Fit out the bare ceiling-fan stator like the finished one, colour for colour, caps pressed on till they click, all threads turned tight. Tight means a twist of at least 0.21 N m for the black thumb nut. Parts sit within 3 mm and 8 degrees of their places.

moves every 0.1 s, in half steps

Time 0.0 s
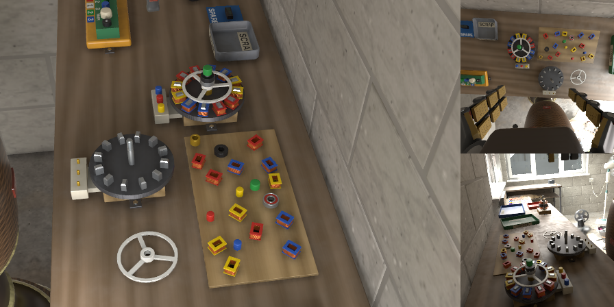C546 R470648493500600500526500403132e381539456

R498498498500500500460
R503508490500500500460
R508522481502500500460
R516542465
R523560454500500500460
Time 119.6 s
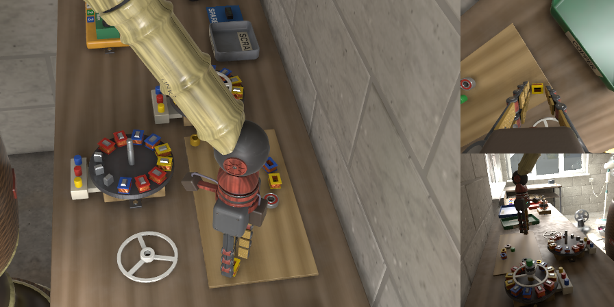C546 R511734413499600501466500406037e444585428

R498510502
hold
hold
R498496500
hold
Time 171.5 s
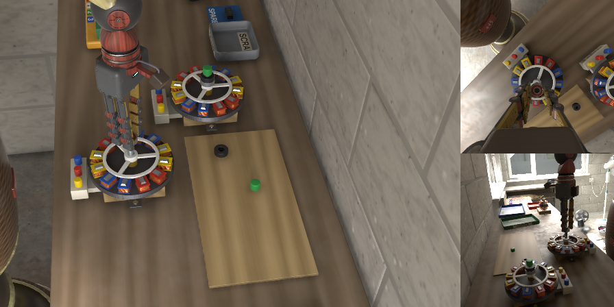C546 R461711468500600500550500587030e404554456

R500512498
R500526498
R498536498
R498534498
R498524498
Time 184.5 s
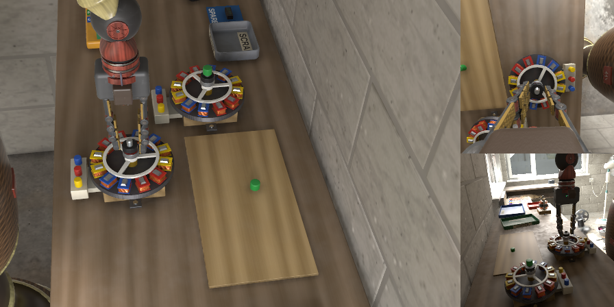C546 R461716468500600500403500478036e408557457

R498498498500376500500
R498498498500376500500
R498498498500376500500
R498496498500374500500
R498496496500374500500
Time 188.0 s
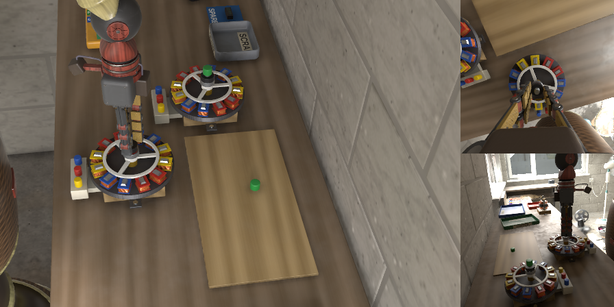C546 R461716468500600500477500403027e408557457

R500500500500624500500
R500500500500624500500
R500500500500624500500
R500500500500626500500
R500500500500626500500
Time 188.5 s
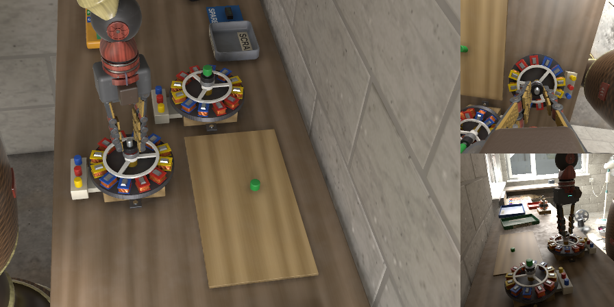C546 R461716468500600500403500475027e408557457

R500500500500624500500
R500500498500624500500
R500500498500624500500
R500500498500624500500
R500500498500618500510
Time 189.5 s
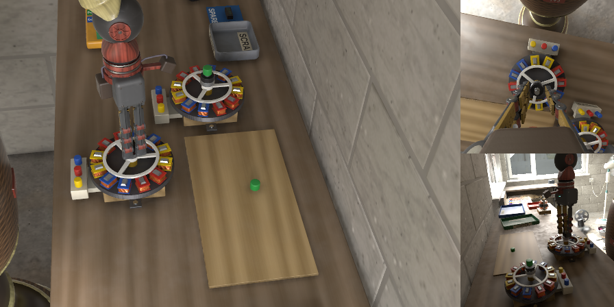C546 R461716468500600500462500592036e409557457

hold
hold
hold
R498496498500476500500
R498496498500448500500
R498496498502414500500
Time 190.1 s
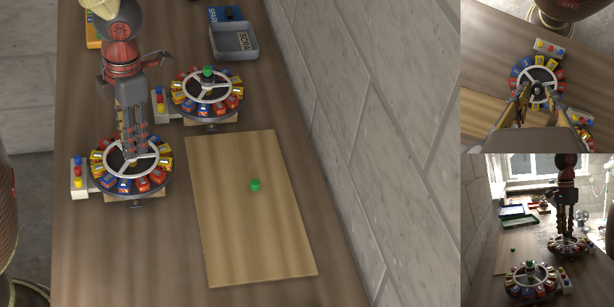C546 R461716468500600500441500581036e409557457

R498498500502392500500
R498498500500378500500
R498498498500376498500
R496496498500376500500
R496496498500376500500
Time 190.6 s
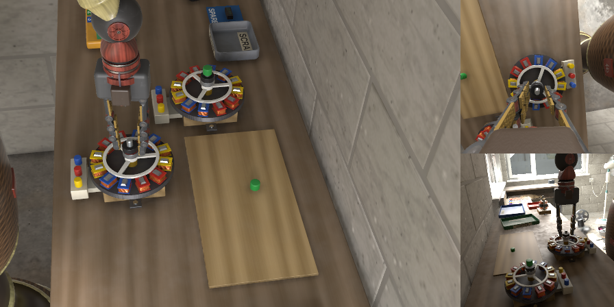C546 R461716468500600500401500488036e409557457

R498496498500374500500
R498498498500376500500
R498498498500376500500
R496498498500376500500
R496496498500376500500
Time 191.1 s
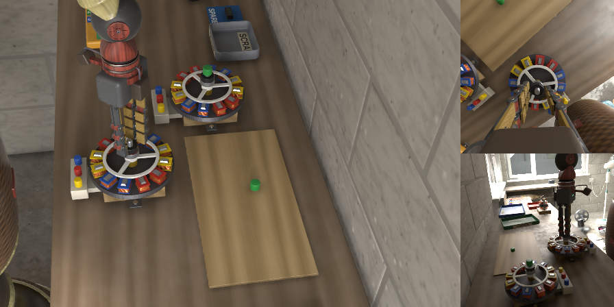C546 R461716468500600500464500407036e409557457

R498496496500376500500
R500496496500376500500
R500498496500376500500
R498498498500374500500
R498498498500374500500
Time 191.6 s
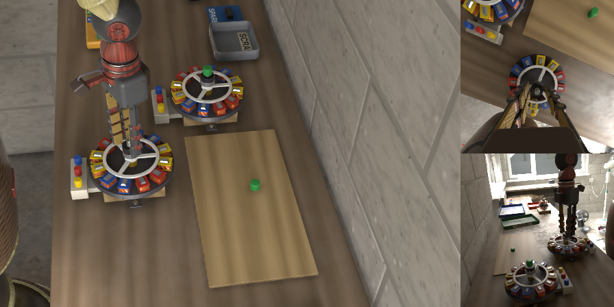C546 R461716468500600500566500425036e409557457

R498496498500376500500
R500496498500376500500
R500498498500376500500
R500498498500382500482
R500498498502412500500
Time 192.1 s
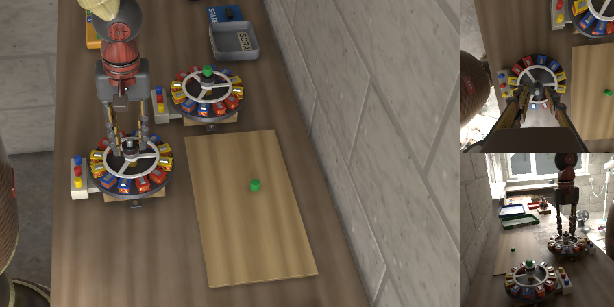C546 R461716468500600500598500520036e409557457

R500496498502446500500
R498496498500476500500
hold
hold
hold
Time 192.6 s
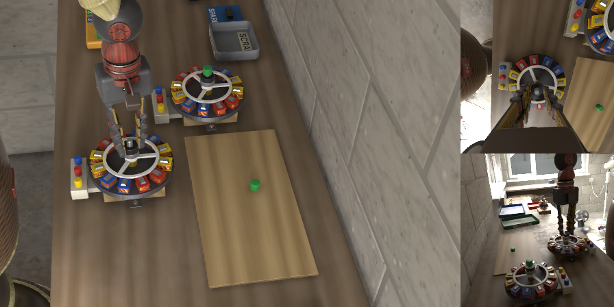C546 R461716468500600500593500536027e409557457

hold
R496498498500524500500
R496498498500554500500
R496498498500586500500
R496498500500608500500
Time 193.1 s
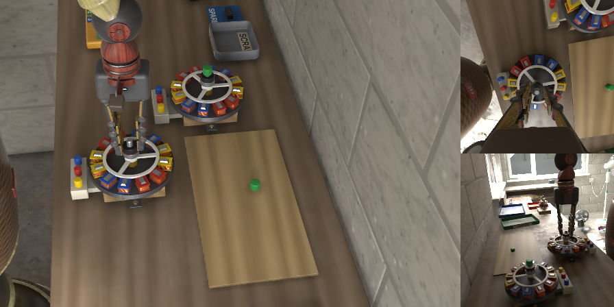C546 R461716467500600500600500494027e409557457

R496498500500622500500
R496498500500624500500
R496498500500624500500
R498498500500624500500
R498498500500626500500
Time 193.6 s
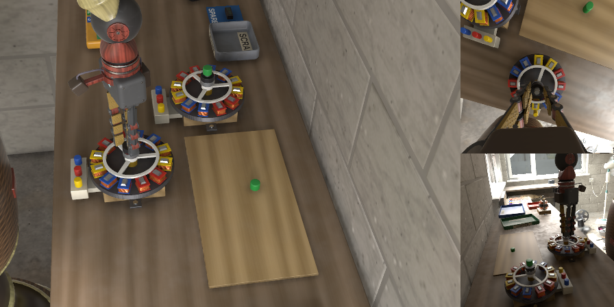C546 R461716468500600500541500409027e409557457

R498498500500626500500
R500498500500624500500
R500498500500624500500
R500498500500624500500
R500498500500624500500
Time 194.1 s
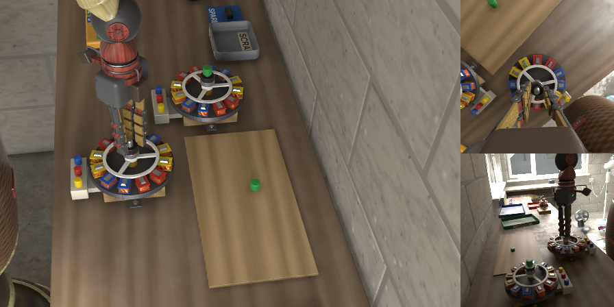C546 R461716468500600500439500421027e409557457

R500498500500624500500
R500498500500626500500
R502498498500626500500
R502500498500624500500
R500500498500624500500
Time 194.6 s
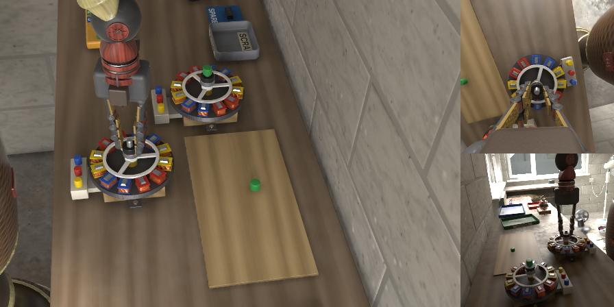C546 R461716468500600500402500518027e409557457

R500500498500624500500
R500498496500624502500
R500498496500618502510
R500498496500588500509
R498498496500554500500
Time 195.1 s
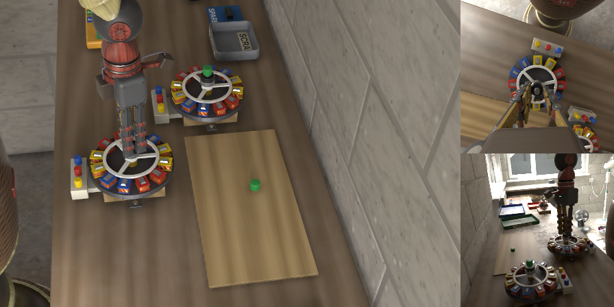C546 R461716468500600500455500589027e410557457

R498498496500524500500
R498498498500508500500
R498498498
hold
hold
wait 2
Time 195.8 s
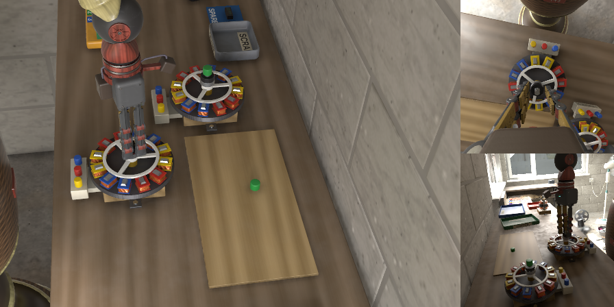C546 R461716468500600500461500592036e410557457

R498496498500476500500
R498496498500448500500
R498496500500414500500
R498498500500392500500
R498498500500378500500
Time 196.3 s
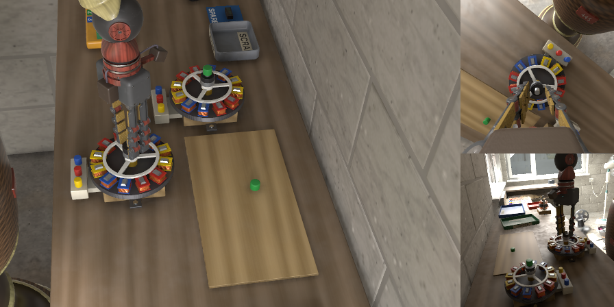C546 R461716468500600500427500568036e410557457

R498498498502376500500
R496496498502376500500
R496496498500376500500
R496496498500376498500
R498498498500376500500
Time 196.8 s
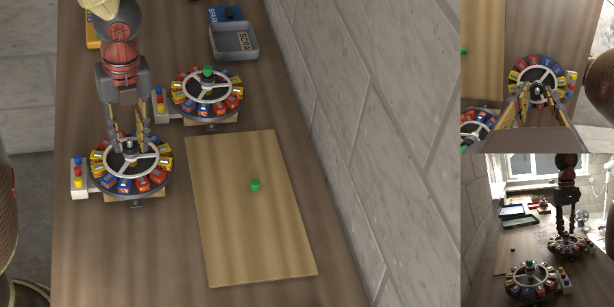C546 R461716468500600500406500467036e409557457

R498498498500376500500
R498498498500374500500
R498496496500376500500
R498496496500376500500
R498496498500376500500
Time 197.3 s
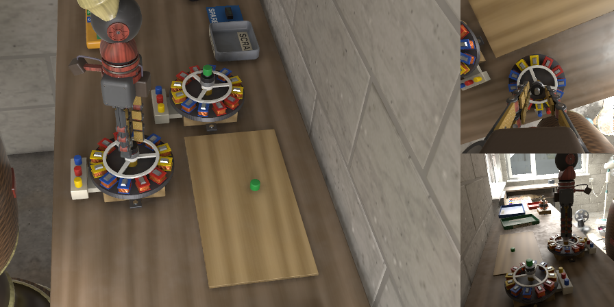C546 R461716468500600500496500400036e409556457

R498498498500376500500
R498498498500376500500
R500498496500376500500
R500496496500374500500
R500496498500374500500
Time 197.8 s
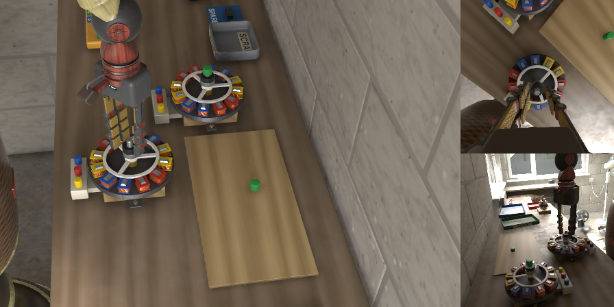C546 R461716468500600500581500441036e409557457

R500498498500376500500
R500498500500382500482
R498498498502412500500
R498496498502448500500
R498496498500478500500
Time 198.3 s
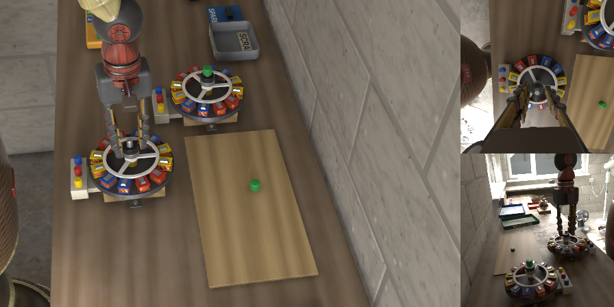C546 R461716468499600500595500532036e410557457

R498496498500492498500
R498498500
R498498498500500500500
hold
hold
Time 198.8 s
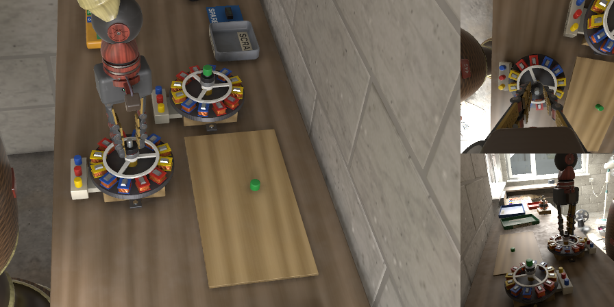C546 R461716468500600500593500536027e409557457

hold
R498498498500522500500
R498500498500548500500
R496500498500580500500
R496500498500602500500
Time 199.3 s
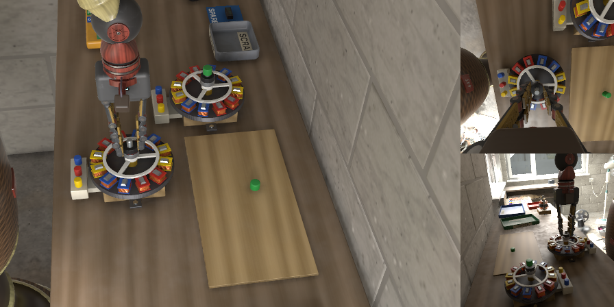C546 R461716467500600500599500515027e409556457

R496500500500614500500
R496500500500616500500
R498500500500616500500
R498500500502616500500
R498500500502616500500
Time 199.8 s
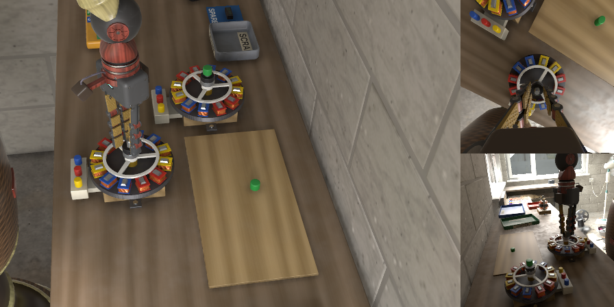C546 R461716467500600500567500426027e409557457

R498500500500616500500
R498500500500616500500
R500500500502618500500
R500500500502618500500
R500500500500616500500
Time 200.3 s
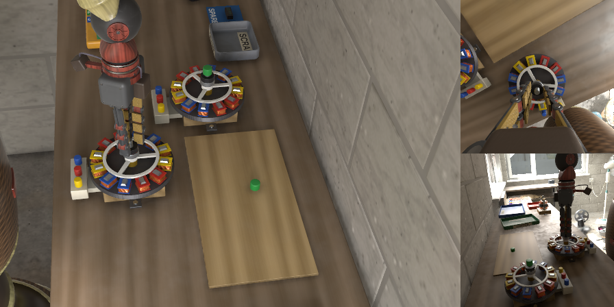C546 R461716468500600500463500407027e409557457

R500500500500616500500
R500500500500616500500
R500500498500616500500
R500500498500616500500
R500500498500616500500
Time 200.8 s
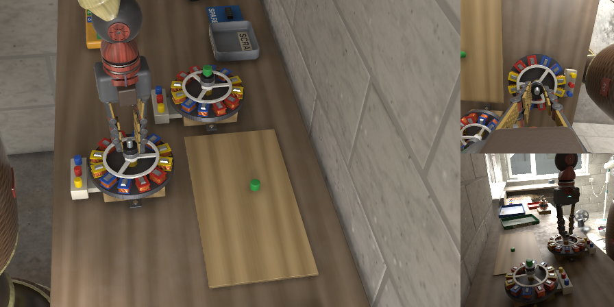C546 R461716468500600500404500472027e410557457

R500500498500616500500
R500500498500618500500
R500500496500614500500
R498500496500592500500
R498500498500566500500e500506500
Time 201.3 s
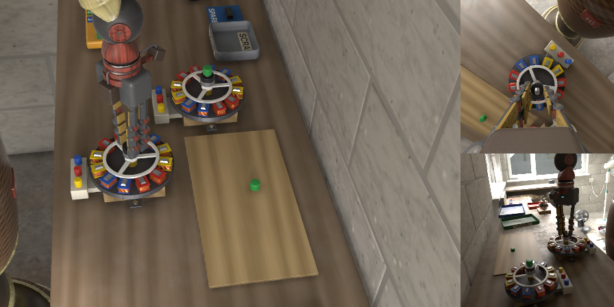C546 R461716468500600500422500563029e410557457

R500498498500536498500
R502498498500516500500
R502498498500506500500
hold
hold
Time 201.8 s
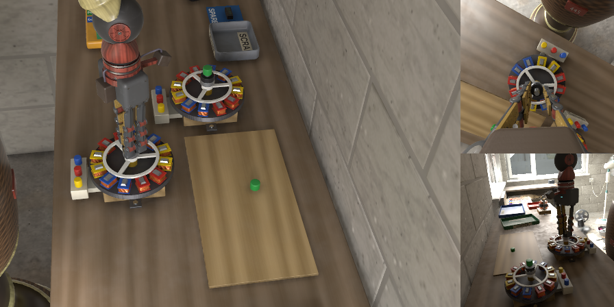C546 R461717468499600500438500578027e409557457

R502498498500528498500
R502498498500550498500
R500498498500546498500
R500498496500524500500
hold
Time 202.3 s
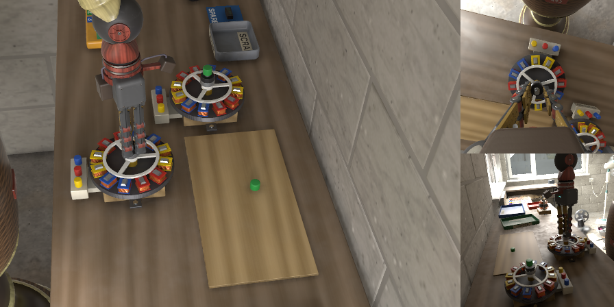C546 R461717468500600500460500592027e409557457

R498498498500504500500
hold
hold
R498498498500502500510
hold
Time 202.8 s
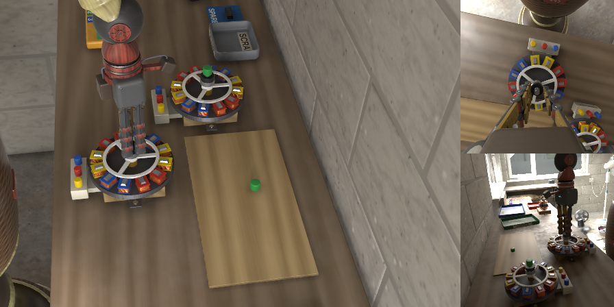C546 R462717468500600500461500592027e409557457

hold
hold
hold
hold
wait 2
R498476498
